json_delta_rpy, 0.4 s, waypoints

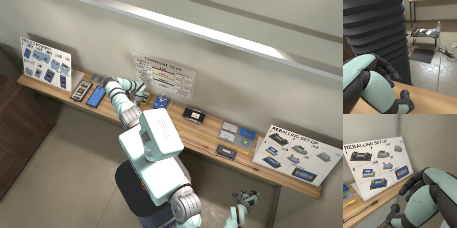R 346 -326 264, 39 57 -72, 85 -52 5, 10, tips 15 23 90, 15 56 92, 5 37 62. L 81 498 64, -58 12 -81, 20 98 0, 11, tips 15 -23 91, 14 -56 92, 6 -36 63. Base. Camera -143 -327 1592, 27 39 -88, 84 -54 1

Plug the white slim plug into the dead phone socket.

{"right": {"position": {"x": -0.1, "y": 0.0, "z": 0.0}, "rotation": {"roll": 0.0, "pitch": -0.1, "yaw": 0.0}, "thumb": {"thumb_x": 0.5, "thumb_y": -0.7, "thumb_z": 0.7}, "index": {"index_x": 0.0, "index_y": 0.1, "index_z": 0.1}, "middle": {"middle_x": 0.0, "middle_y": 0.5, "middle_z": -0.2}}, "left": {"position": {"x": 27.4, "y": 10.1, "z": -13.4}, "rotation": {"roll": 0.0, "pitch": 0.4, "yaw": -25.6}, "thumb": {"thumb_x": 0.2, "thumb_y": 0.4, "thumb_z": -0.4}, "index": {"index_x": 0.5, "index_y": 0.0, "index_z": -0.1}, "middle": {"middle_x": 0.0, "middle_y": 0.0, "middle_z": 0.1}}, "base": {"forward": -0.1, "left": 0.1, "turn_left": 0.0}}
